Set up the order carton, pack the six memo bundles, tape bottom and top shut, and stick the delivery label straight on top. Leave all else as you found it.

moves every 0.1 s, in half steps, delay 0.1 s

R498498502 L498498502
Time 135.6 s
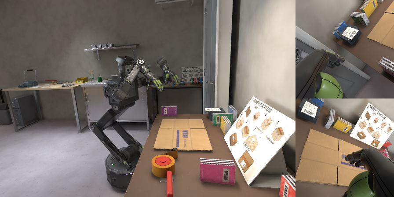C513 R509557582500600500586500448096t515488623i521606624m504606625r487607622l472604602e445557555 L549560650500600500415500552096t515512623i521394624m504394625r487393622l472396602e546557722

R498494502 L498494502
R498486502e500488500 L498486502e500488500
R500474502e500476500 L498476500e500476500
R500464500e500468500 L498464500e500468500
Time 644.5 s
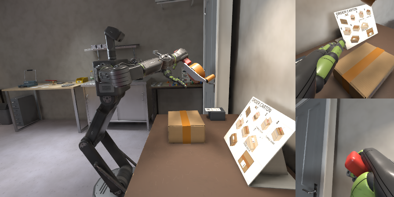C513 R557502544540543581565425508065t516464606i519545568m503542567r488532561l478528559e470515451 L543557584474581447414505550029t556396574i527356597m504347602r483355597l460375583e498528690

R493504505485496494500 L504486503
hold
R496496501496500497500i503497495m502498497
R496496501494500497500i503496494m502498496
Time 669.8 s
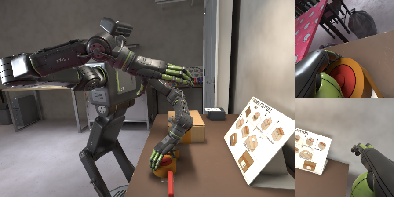C513 R515521383534588533593475473096t516464606i521629608m504630608r488631604l469625584e403500386 L512617432500600501594499534096t516511623i521391623m504396626r488398623l472401605e540558511

hold
Lt499475503i498526505m501514500r501505501
Lt498491502i499509503m500505501r500502500
Lt499500500i500499500m500499500r500499500l500499499
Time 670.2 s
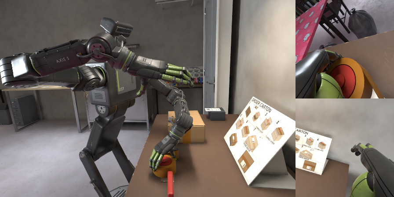C513 R515521383534588533593475473096t516464606i521629608m504630608r488631604l469625584e403500386 L512617432501600501594499534096t516514622i522392623m504395626r488398623l472401605e540558511

Lt500501500i500497498m500497499r500497499l500496498
Lt500503499i500497497m500496497r500495498l500494497
Lt499510494i499488490m500483488r500485492l498482487
Lt499518486i499480481m500482487r500478486l497480483
Lt498519482m500487491r500482488l498484486
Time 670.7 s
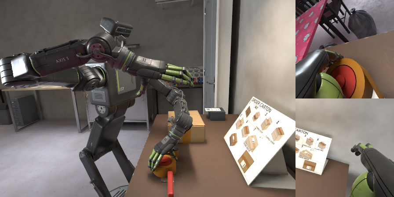C513 R514521383534588533593475473096t516464606i521629608m504630608r488631604l469625584e403500386 L512617432501600501594499534096t516521619i522385620m504389622r488392620l472393601e540558510

Li500494493m500493495l499493493
Lt499501498i500503503
Lt500497504i500505507r500499499
Lt500496504i500503504
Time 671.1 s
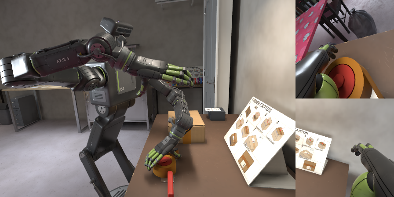C513 R515521383534588533593475473096t516464606i521629608m504630608r488631604l469625584e403500386 L512617432501600501594499534096t515537605i521369605m504375612r488374608l470378587e540559511

Lt501497503i500502502
hold
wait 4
L500500502
hold
